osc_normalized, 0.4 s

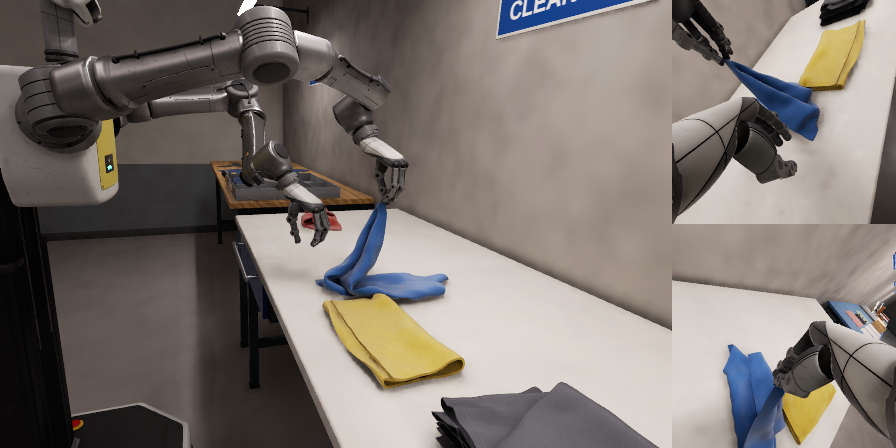R 768 -231 1049, 0 0 -100, 57 -82 0, 0, tips 17 41 134, 23 49 134, 5 54 136, -11 52 132. L 590 -117 921, 0 0 -100, -78 63 0, 32, tips 15 -26 134, 25 -75 135, 6 -75 135, -11 -75 131. Base. Camera 310 -1114 1227, 33 91 -24, 94 -33 3

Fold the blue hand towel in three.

[0.020, -0.001, 0.047, 0.000, 0.000, 0.000, 1.00, 0.000, 0.000, 0.000, 0.000, 0.000, 0.000, 0.000, 0.000, 0.000, 0.000, 0.000, 0.000, 0.010, -0.069, -0.044, 0.009, 0.004, -0.019, 0.37, 0.000, 0.000, 0.000, 0.000, 0.000, 0.000, 0.000, 0.000, 0.000, 0.000, 0.000, 0.000, 0.000, 0.000, 0.000]
